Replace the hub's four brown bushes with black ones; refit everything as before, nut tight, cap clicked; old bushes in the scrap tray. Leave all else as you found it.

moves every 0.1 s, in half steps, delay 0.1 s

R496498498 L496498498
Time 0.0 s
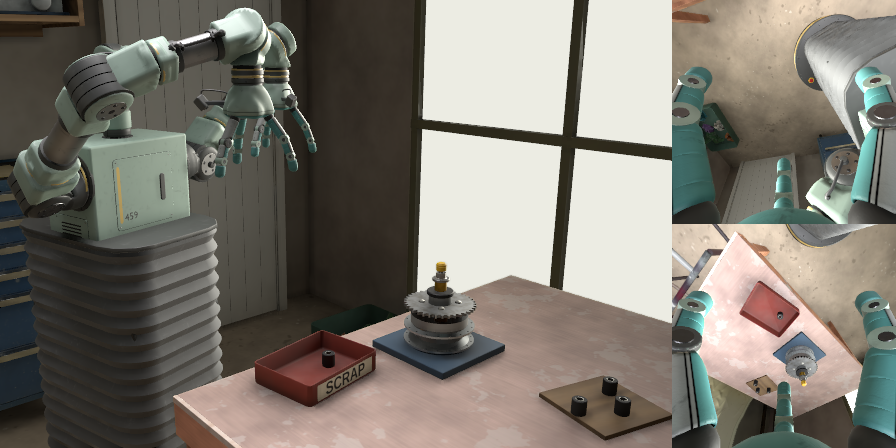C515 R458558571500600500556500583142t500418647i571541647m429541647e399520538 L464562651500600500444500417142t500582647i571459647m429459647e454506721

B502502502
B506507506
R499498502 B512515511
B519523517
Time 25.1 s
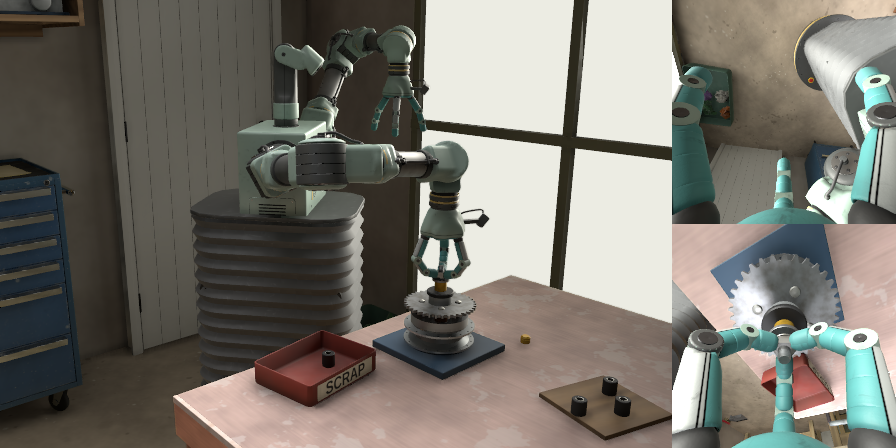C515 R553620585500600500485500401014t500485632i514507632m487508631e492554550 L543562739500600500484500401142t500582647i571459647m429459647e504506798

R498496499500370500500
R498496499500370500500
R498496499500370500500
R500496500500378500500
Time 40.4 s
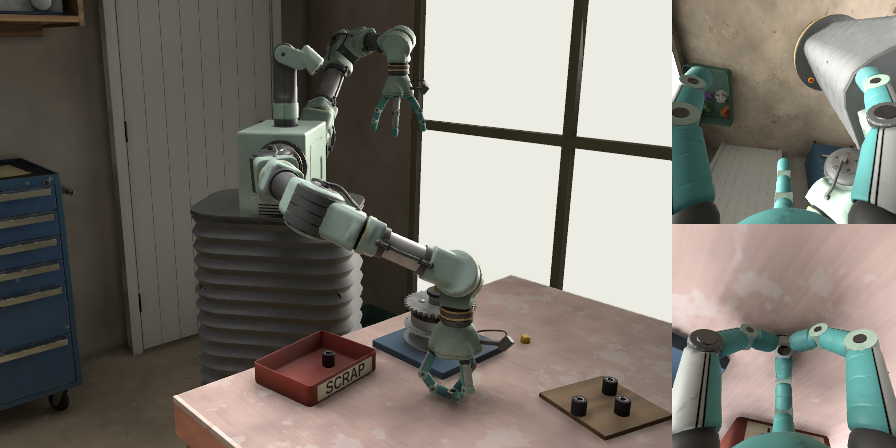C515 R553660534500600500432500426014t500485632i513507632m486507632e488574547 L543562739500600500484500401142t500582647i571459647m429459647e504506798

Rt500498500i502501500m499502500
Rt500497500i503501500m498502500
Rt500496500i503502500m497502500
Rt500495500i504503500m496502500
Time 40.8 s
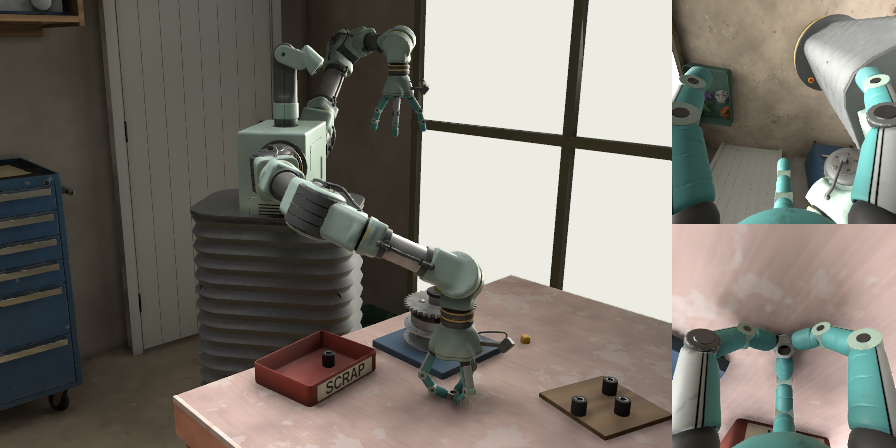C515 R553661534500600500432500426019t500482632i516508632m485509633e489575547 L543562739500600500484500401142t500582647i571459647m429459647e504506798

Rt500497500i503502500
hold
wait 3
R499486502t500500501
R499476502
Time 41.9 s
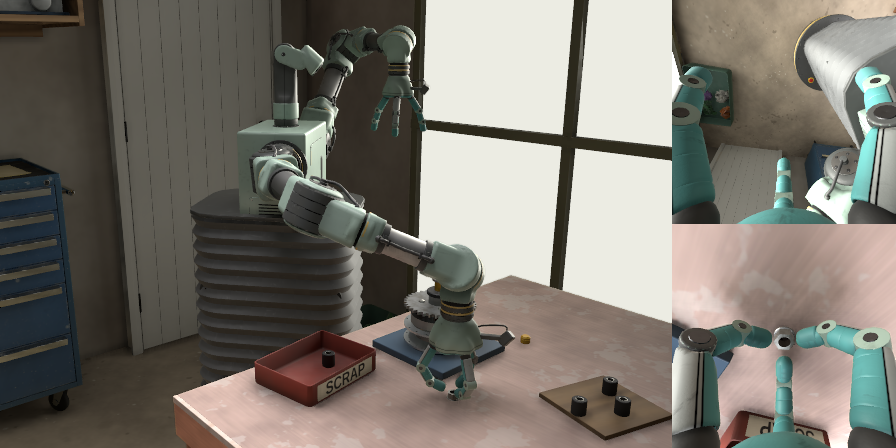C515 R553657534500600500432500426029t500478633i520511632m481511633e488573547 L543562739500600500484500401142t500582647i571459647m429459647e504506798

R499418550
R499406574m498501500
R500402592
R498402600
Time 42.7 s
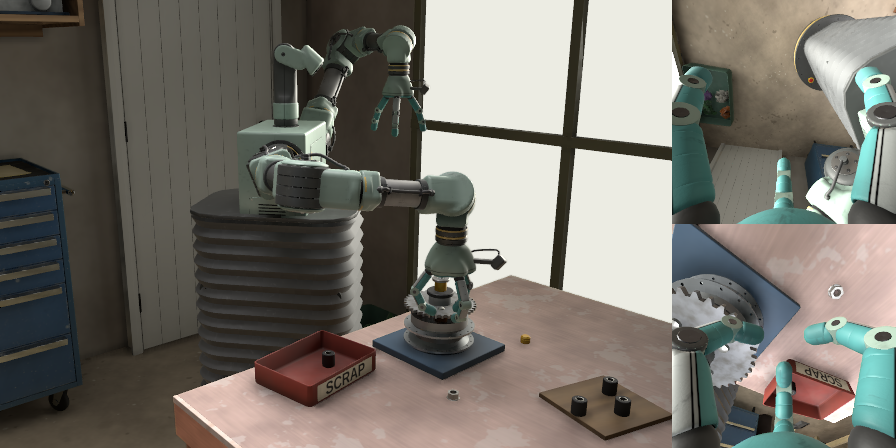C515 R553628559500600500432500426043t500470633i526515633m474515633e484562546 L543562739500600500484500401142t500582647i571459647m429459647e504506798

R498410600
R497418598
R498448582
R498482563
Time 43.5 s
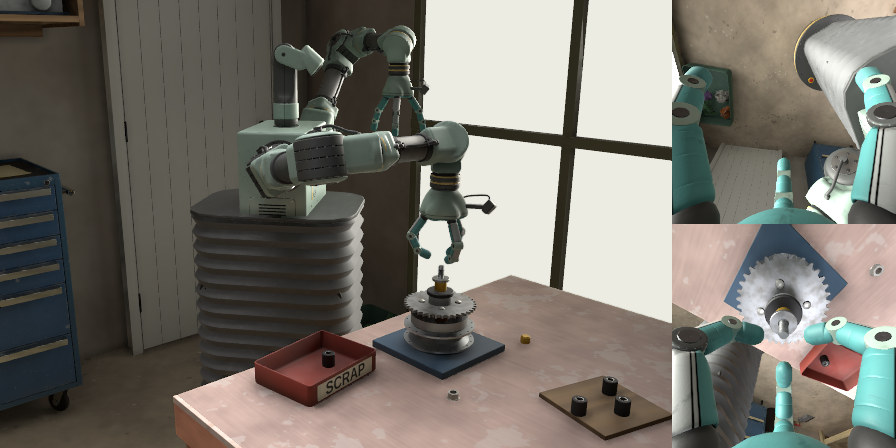C515 R553610584500600500432500426043t500470633i526515633m474515633e492552551 L543562739500600500484500401142t500582647i571459647m429459647e504506798

hold
R498520504
R498542504
R498560504
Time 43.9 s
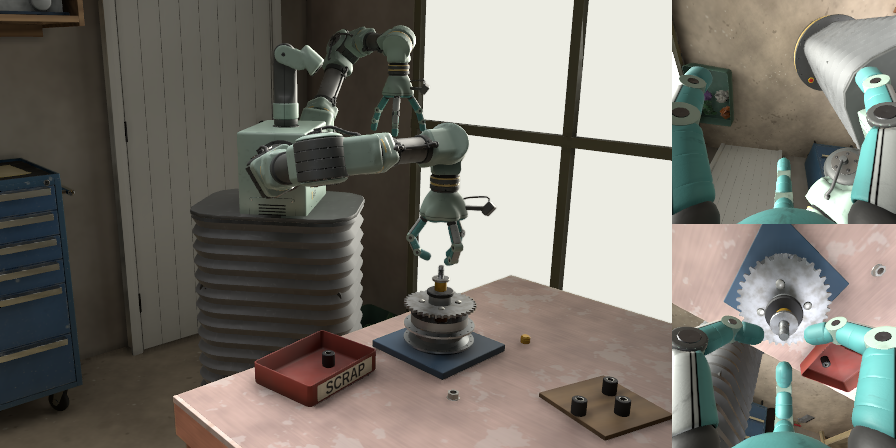C515 R553612585500600500432500426043t500470633i526515633m474515633e492552551 L543562739500600500484500401142t500582647i571459647m429459647e504506798

R497562501
R497558501
R497548501
R497530501
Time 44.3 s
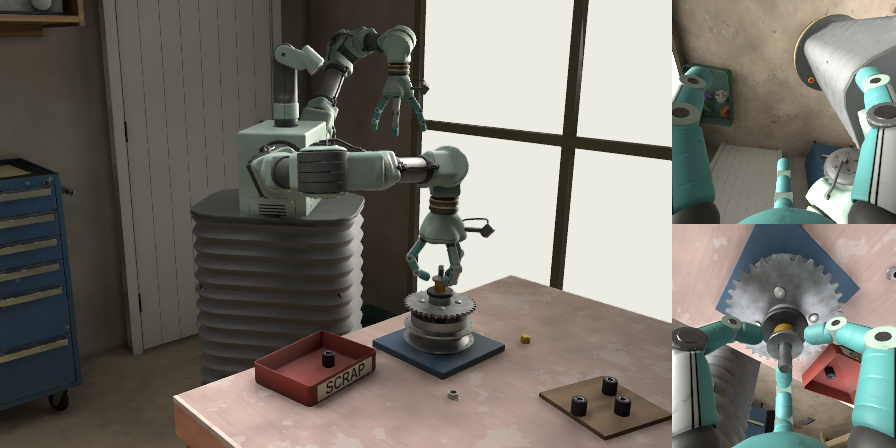C515 R553623585500600500432500426043t500470633i526515633m474515633e493557550 L543562739500600500484500401142t500582647i571459647m429459647e504506798

hold
hold
Rt500506500i496498500m504498500
Rt500514500i490494500m511494500
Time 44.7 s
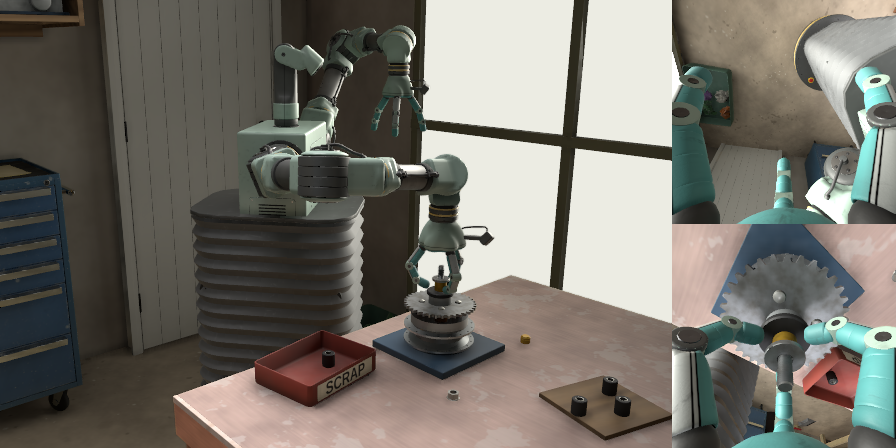C515 R553626585500600500432500426043t500470633i526515633m474515633e493559550 L543562739500600500484500401142t500582647i571459647m429459647e504506798

Ri490494500
Rt500510500i489494500m511494500
Rt500497499i499500499m501499499
Rt500498497i497498496m503498496
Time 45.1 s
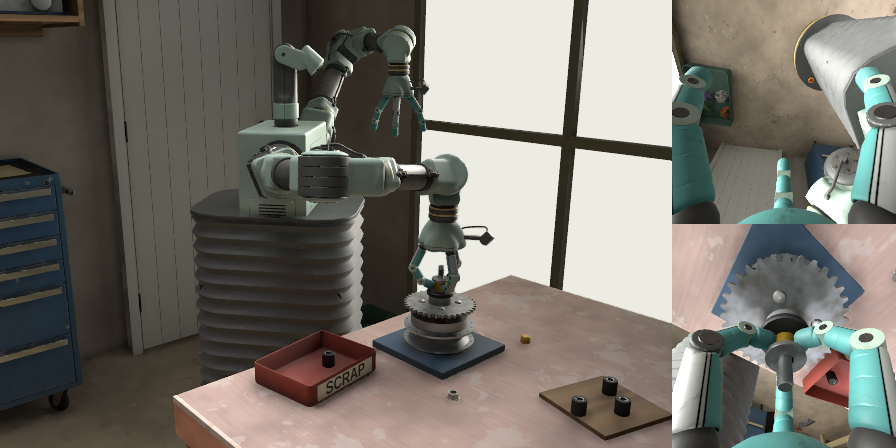C515 R553626585500600500432500426021t500483634i517510634m484510634e493559550 L543562739500600500484500401142t500582647i571459647m429459647e504506798

Rt500502495i494496493m506496493
Ri492496494m507496494
R499496502t500506498i492496496m508495496
R499490502
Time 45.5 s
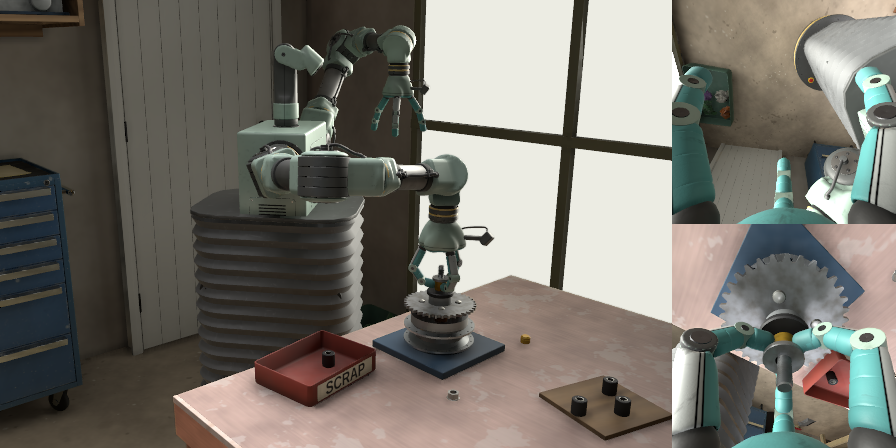C515 R553626585500600500432500426020t500481630i516509630m485508630e493559550 L543562739500600500484500401142t500582647i571459647m429459647e504506798

R499482502
R499470502t500506497i492495495m508496495
R499460502m509495495
R499448502i491495495m509495494
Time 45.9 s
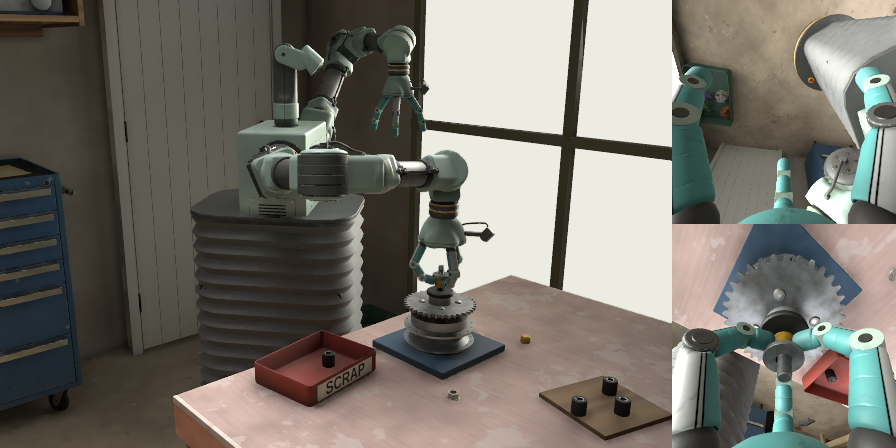C515 R553623585500600500432500426019t500482631i515509631m485508631e493558550 L543562739500600500484500401142t500582647i571459647m429459647e504506798

R497444501
R499446502
R498454499
R506468483
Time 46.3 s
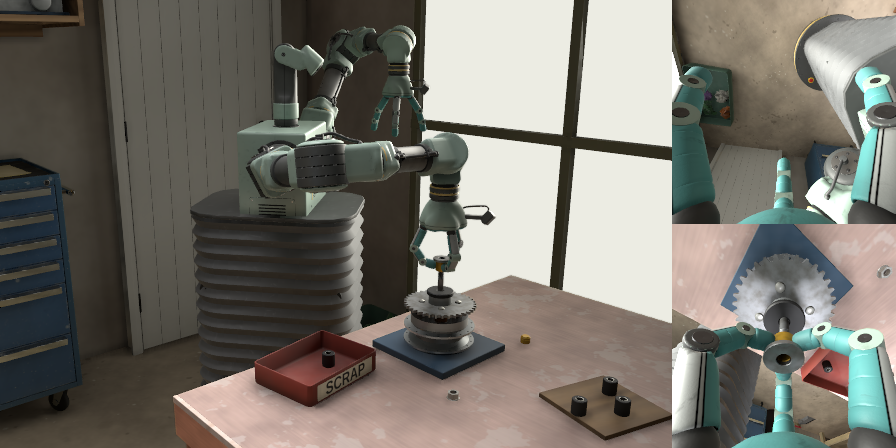C515 R553614585500600500432500426019t500482631i515509631m485508632e492555550 L543562739500600500484500401142t500582647i571459647m429459647e504506798

R515484463
R525518435
R534548415
R538572403
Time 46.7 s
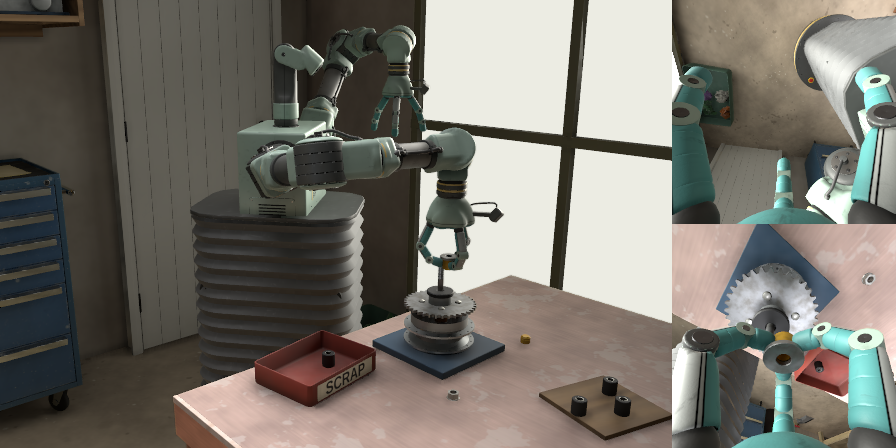C515 R557614577500600500432500426019t500482631i515509631m485508631e491554550 L543562739500600500484500401142t500582647i571459647m429459647e504506798

R538580403
R535584404
R535586408
R533588412
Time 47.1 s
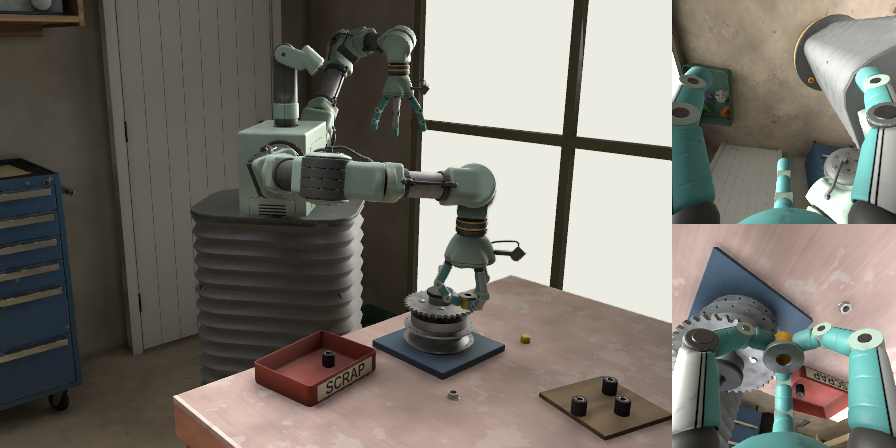C515 R564629559499600500432500426019t500482631i515509631m485508631e494560550 L543562739500600500484500401142t500582647i571459647m429459647e504506798

R534590416
R529590426
R526588437
R518578455
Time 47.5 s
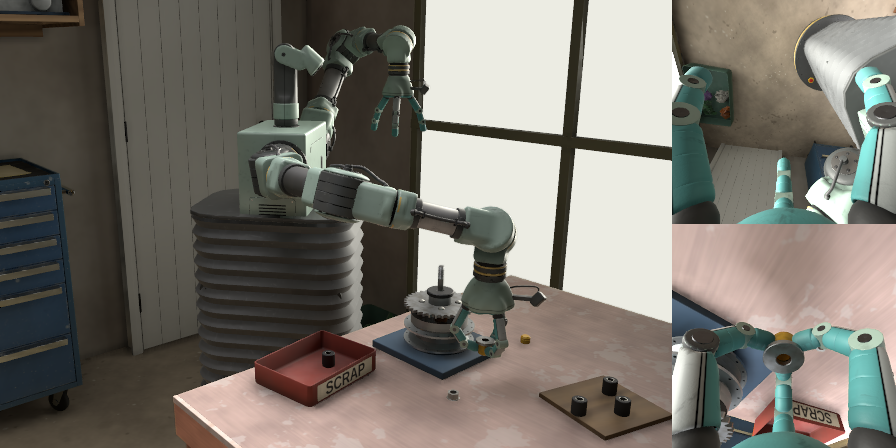C515 R570646544499600500432500426019t500482631i515509631m485508631e501568552 L543562739500600500484500401142t500582647i571459647m429459647e504506798

R510566474
R502546490
R499528497
R499518502
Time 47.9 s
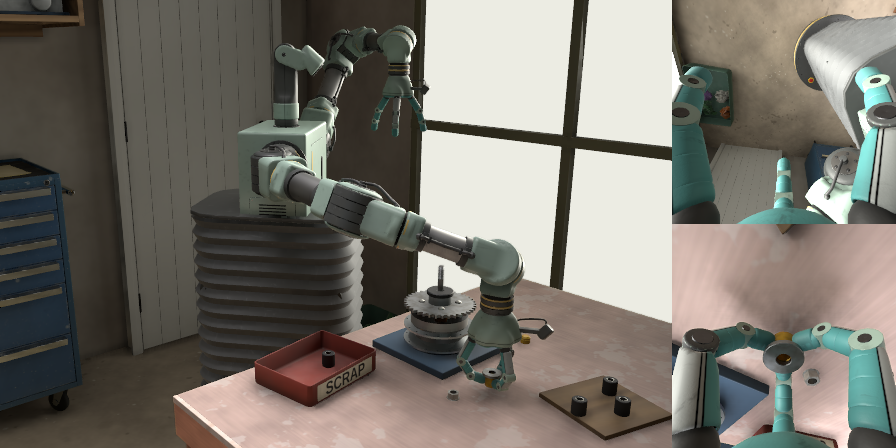C515 R572657539500600500432500426019t500482631i515509631m485508631e506576554 L543562739500600500484500401142t500582647i571459647m429459647e504506798

R499516502t500504497i494496496m507497496
Rt500502499i498498499m503499499
Rt500499500i501500500m499500500
Rt500498500i502501500m498501500
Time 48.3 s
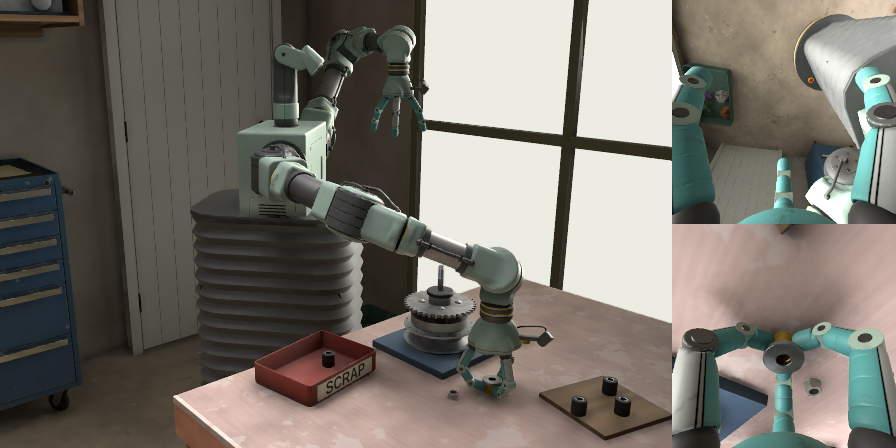C515 R572660539500600500432500426021t500481632i516509632m485509632e507578555 L543562739500600500484500401142t500582647i571459647m429459647e504506798

Rt500496500i503502500m497501500
Rt500496500i503502500m496502500
Rt500491500i508505500m491505500
Rt500492501i507504501
Rm494504501
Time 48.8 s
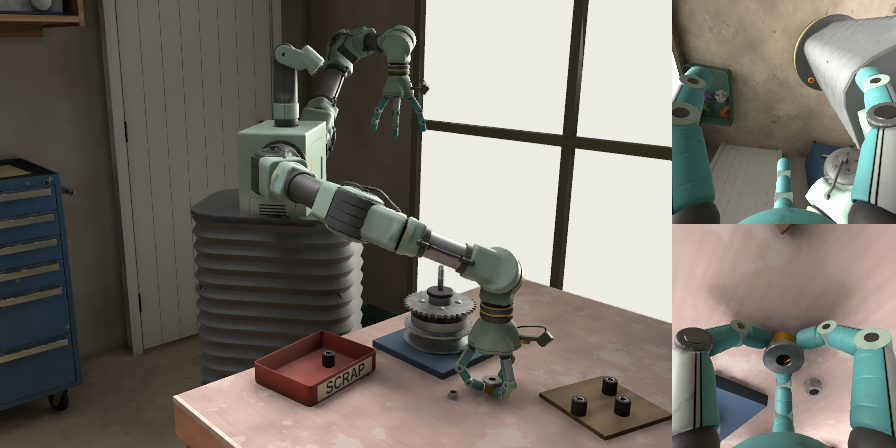C515 R572660539500600500432500426031t500476632i520512632m480511632e507578555 L543562739500600500484500401142t500582647i571459647m429459647e504506798

hold
hold
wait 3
R497492503
R497478503
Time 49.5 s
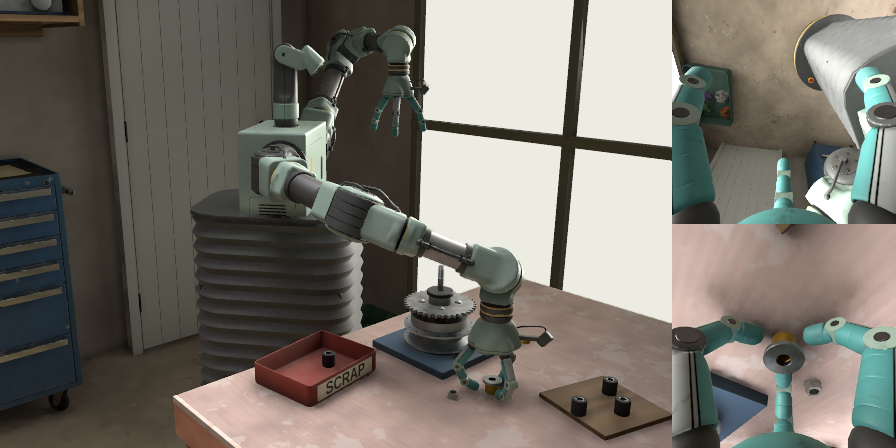C515 R572660539500600500432500426043t500470633i525514633m474515633e507578555 L543562739500600500484500401142t500582647i571459647m429459647e504506798

R497462503
R499448502e499468497
R499442502
R499432502
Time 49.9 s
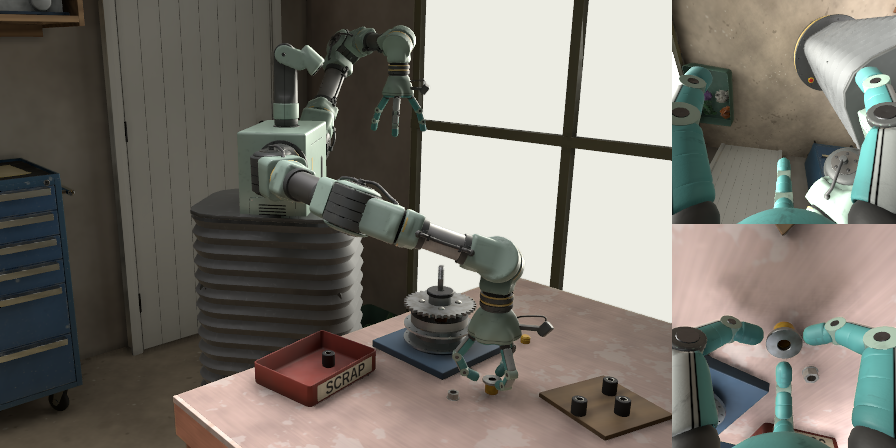C515 R572654539500600500432500426043t500470633i525514633m474515633e506575554 L543562739500600500484500401142t500582647i571459647m429459647e504506798

R499428502
R497430501
R497444501
R497464501
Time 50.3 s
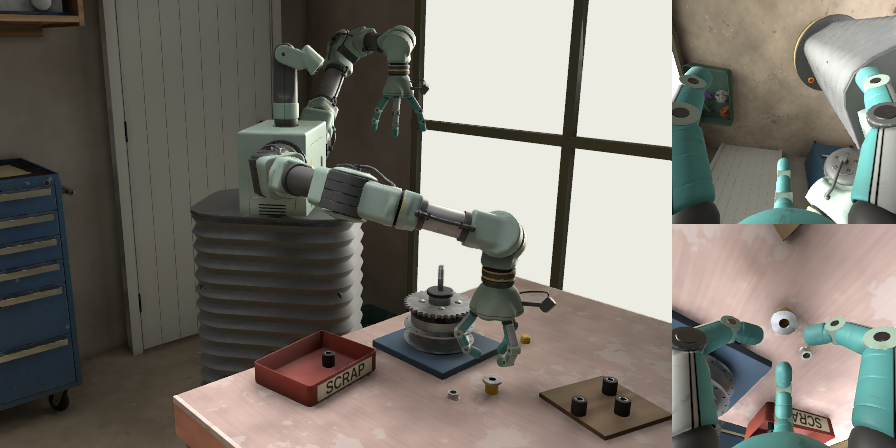C515 R572643539500600500432500426043t500470633i525514633m474515633e504569554 L543562739500600500484500401142t500582647i571459647m429459647e504506798

hold
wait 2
Ri501501500
Rt500494505i506504505m494503505
Rt500480513i520511514m481511514
